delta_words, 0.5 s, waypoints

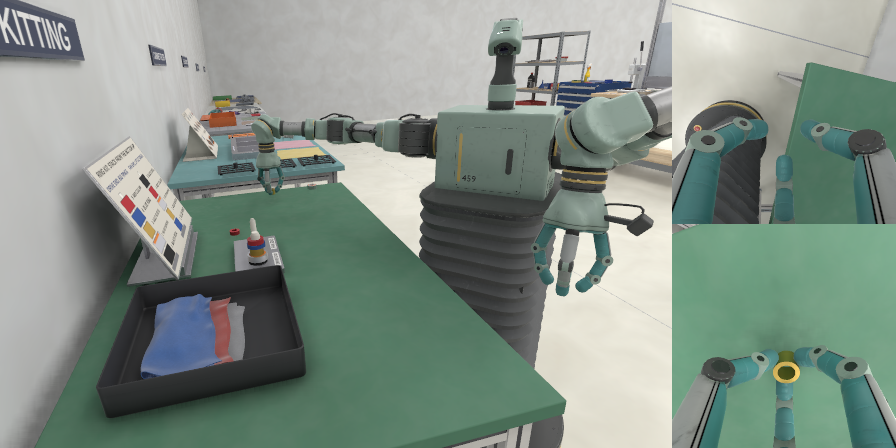R -272 439 1511, 0 100 0, 86 0 -51, 21, tips 0 -15 146, 17 10 146, -17 11 146. L 350 341 571, -9 99 -14, -55 -17 -82, 38, tips 0 27 146, 23 -13 146, -23 -13 146. Base. Camera 481, -2 37 93, 100 5 0

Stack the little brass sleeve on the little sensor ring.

R left 5 up 56 near 92 ccw 13 close 15t500505498i493497497m509495496 L right 0 tipaway 0 close 1t500501500i500500500m500500500
